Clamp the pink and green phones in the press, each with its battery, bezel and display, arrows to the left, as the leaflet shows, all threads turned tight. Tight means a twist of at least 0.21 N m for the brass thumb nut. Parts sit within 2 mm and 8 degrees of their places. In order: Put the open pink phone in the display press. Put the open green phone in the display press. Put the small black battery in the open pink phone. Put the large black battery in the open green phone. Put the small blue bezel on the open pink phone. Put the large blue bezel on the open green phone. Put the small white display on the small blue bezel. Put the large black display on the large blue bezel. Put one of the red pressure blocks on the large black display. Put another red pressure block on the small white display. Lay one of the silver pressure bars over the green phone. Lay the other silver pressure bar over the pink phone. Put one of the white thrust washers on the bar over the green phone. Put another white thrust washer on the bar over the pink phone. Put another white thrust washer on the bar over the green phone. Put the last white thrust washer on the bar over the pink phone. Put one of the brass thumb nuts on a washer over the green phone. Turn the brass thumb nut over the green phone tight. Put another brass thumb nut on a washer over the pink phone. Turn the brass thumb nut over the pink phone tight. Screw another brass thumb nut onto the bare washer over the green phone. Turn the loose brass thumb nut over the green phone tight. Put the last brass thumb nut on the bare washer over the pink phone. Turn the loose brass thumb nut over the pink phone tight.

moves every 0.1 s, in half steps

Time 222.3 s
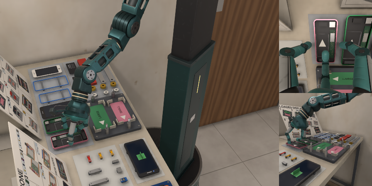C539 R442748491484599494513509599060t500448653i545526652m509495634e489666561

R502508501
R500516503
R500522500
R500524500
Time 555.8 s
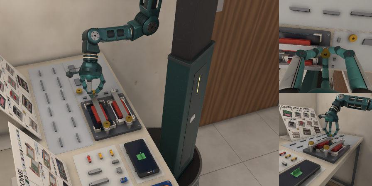C539 R453739545500600500513500599021t500482652i517510652m483510652e510682597

R500498500500556500500i488491493
R500498500500530500500i488491493
Ri488491493
Ri488491493
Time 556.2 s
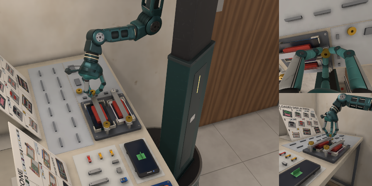C539 R453739545500600500531500595021t500482652i517510652m483510652e513683598

Ri488491493
Rt500508497i491493496m509495496
R499500502t500503499i497498499m503498499
Rt500499500i501500500m499500500
Rt500499500m499501500
Rt500498500i501501500m499501500
Rt500498500i502501500m498501500
R502500507t500493500i505503500m495503500
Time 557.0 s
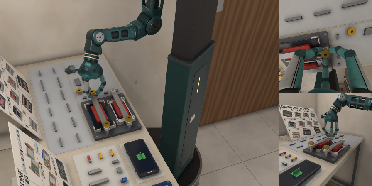C539 R453739545500600500531500595027t500479653i519511652m480512652e513683598

R510500530t500491500i507504500m492504500
R511500548m494503500
R476502522500498500500t500498499i504502500m498501500
R444504481503494500500
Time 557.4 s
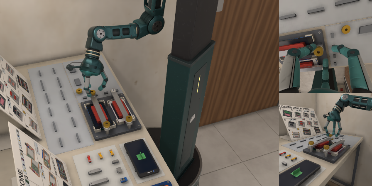C539 R452739550500600499530501595047t500464654i525514652m474515652e515683600

R469502442503492500500t500507498
R521500426500492500500t500502499
R561496459499494502500
R574498518500494500500t500499500
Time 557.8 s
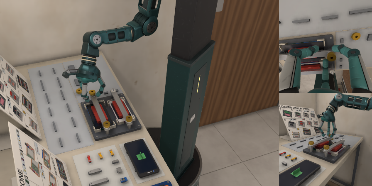C539 R453739540500600501525499597044t500470652i526515652m473516653e511682596

R533500565498492499500
R484502578498492499500
R437500530500494500500i496498499
R422502477503494500500t500506499i499499500
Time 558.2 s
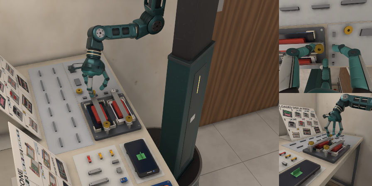C539 R453739550499600499519501598049t500462654i526515652m474515652e514683599

R467504438501494498500t500510498
R527502428500492500500t500503500
R567496468498494503500
R574498528499494502500t500499501m507496499
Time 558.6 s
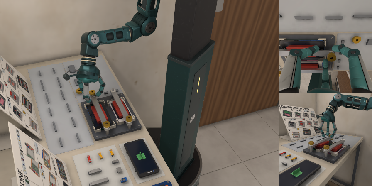C539 R454739540500600500514500599044t500471652i526515653m473516653e510682596

R528500569500494500500t500499500m502499500
R475502574500494497500i493496498
R430500523498492499500m499500500
R421502465502492501500t500505499
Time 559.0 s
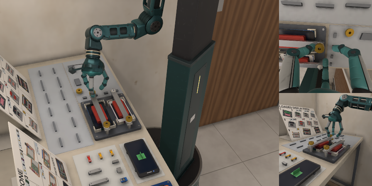C539 R453739550500600499508501600049t500462654i526515652m475515653e512683598

R472502434503494500500t500510498
R535500434502494501500t500503499
R570496477498494503500
R571498536499494502500t500499500m507496498
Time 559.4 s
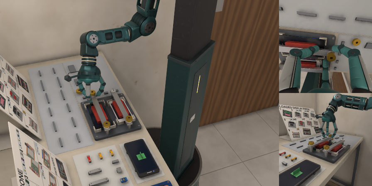C539 R455739540500600501503499600044t500471652i526515652m472516653e510682595

R520500570498494499500m502499499
R467502570500494497500
R429500514500492500500
R426502459502494501500
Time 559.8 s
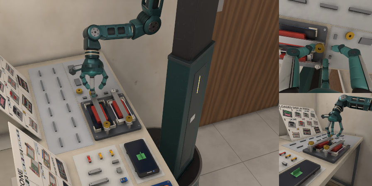C539 R452739550500600499497501600049t500462654i526515652m474515652e510682597

R479504432503494500500t500510498
R543500437500494500500t500503499
R572496484498494503500t500501500m507496499
R566498545499494502500t500499500m507496499
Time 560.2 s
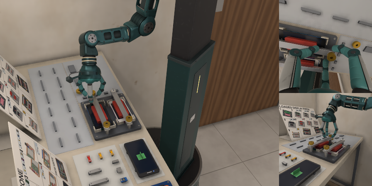C539 R455739540500600500492500600044t500471652i526515652m472516652e509682595

R511500571498492499500t500499501m502499500
R459504564500492497500
R427500507500494500500
R432502451502494501500
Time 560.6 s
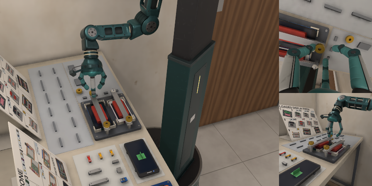C539 R452739549500600499486501599048t500462654i526515652m474515652e508682596

R487502430503494500500t500509498
R550500443500494500500t500503499
R576498492499494502500t500500499
R562498547499494502500t500499500m507496498
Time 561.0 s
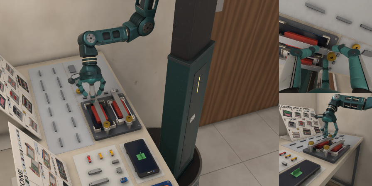C539 R456740540500600501481499598044t500470652i526515652m472516653e508682594

R510500543m502499499
R468504516500498497500
R460500497i493496498
R481500496i498499500m499500501
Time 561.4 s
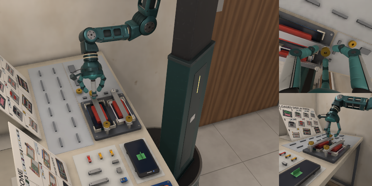C539 R453739545500600500479500598044t500469652i526515652m474515652e507682595

hold
Ri501500500
hold
hold
